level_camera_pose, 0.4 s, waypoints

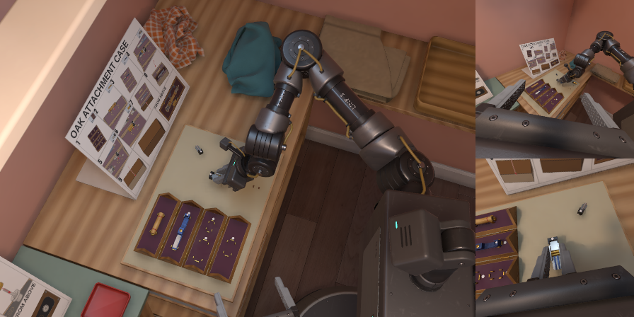R -29 1409 718, -56 81 17, 30 0 95, 19. L 38 1052 288, -29 37 88, 96 8 28, 110. Camera 1461, 1 88 48, 100 -2 0
R493852430444581517530500595019 L509763322471537588596508528110

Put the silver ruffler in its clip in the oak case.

R491843420451582530554501584000
